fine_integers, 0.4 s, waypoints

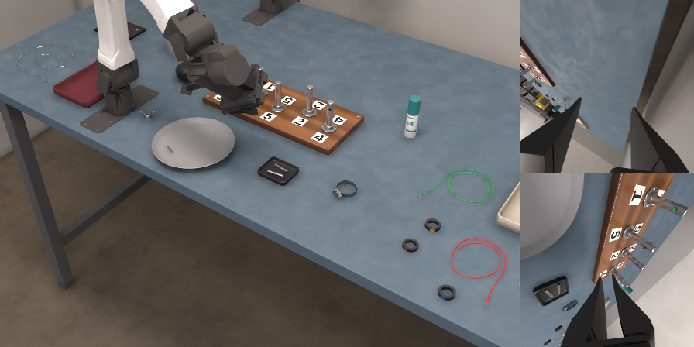R 397 -225 89, 37 65 -67, -40 76 52, 16. L 331 349 107, 44 -44 -78, 26 89 -36, 75. Camera 1127 -1141 905, -47 60 -65, 80 60 -3
39746,-22507,8930,-3550,24616,8816,1565,33097,34860,10717,2241,25578,-5835,7500

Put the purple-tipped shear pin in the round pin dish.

41841,-20031,8316,-10759,21355,8297,1565,33097,34860,10717,2241,25578,-5835,7500
